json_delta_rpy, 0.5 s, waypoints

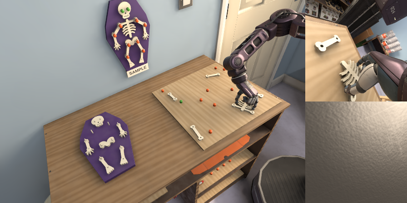R 429 -166 21, 12 19 -97, -83 56 0, 41, tips 12 4 104, 13 77 106, 5 37 62, -8 34 55, -18 32 50. Base. Camera 704 432 640, 17 -70 -69, -99 -11 -13

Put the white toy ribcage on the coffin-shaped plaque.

{"arm": {"position": {"x": 0.0, "y": 0.0, "z": 0.1}, "rotation": {"roll": -0.1, "pitch": 0.2, "yaw": -0.2}, "grip": 0.30, "thumb": {"thumb_x": 0.9, "thumb_y": 8.9, "thumb_z": 0.0}, "index": {"index_x": -0.1, "index_y": -8.8, "index_z": -0.2}, "middle": {"middle_x": 0.0, "middle_y": 0.1, "middle_z": -6.2}, "ring": {"ring_x": 0.1, "ring_y": -0.1, "ring_z": -4.3}, "little": {"little_x": 1.6, "little_y": 0.0, "little_z": -3.4}}, "base": {"forward": -0.4, "left": -0.2, "turn_left": 0.0}}
